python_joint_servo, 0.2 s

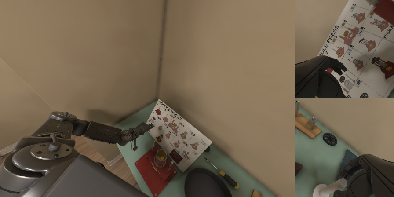R joints -40 33 70 52 84 -52 -62, 21 -723 120, 0 0 -100, 80 -60 0, 29, tips 13 18 104, 20 60 105, 5 60 105, -8 34 56, -18 33 50. L joints 34 59 -90 110 -46 -37 91, 440 180 147, 50 -2 -87, -71 57 -42, 69, tips 13 2 105, 20 -80 106, 5 -80 105, -8 -34 55, -18 -33 50. Torso joints 926. Base. Camera 125 32 800, 65 30 -70, 41 -91 0
right.servo_j([-0.695, 0.569, 1.223, 0.901, 1.465, -0.905, -1.079])
right.gripper.move(0.029)
right.move_thumb(0.013, 0.018, 0.104)
right.move_index(0.020, 0.060, 0.105)
right.move_middle(0.005, 0.060, 0.105)
right.move_ring(-0.008, 0.034, 0.056)
right.move_little(-0.018, 0.033, 0.050)
left.servo_j([0.598, 1.024, -1.572, 1.912, -0.807, -0.647, 1.586])
left.gripper.move(0.069)
left.move_thumb(0.013, 0.002, 0.105)
left.move_index(0.020, -0.080, 0.106)
left.move_middle(0.005, -0.080, 0.105)
left.move_ring(-0.008, -0.034, 0.055)
left.move_little(-0.018, -0.033, 0.050)
torso.move(0.926)
base.move(0.000, 0.000, 0.000)

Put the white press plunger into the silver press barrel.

right.servo_j([-0.693, 0.569, 1.221, 0.896, 1.465, -0.903, -1.082])
right.move_index(0.021, 0.060, 0.105)
right.move_middle(0.005, 0.061, 0.105)
right.move_ring(-0.009, 0.034, 0.055)
right.move_little(-0.018, 0.032, 0.050)
left.move_middle(0.005, -0.081, 0.105)
left.move_little(-0.018, -0.033, 0.049)
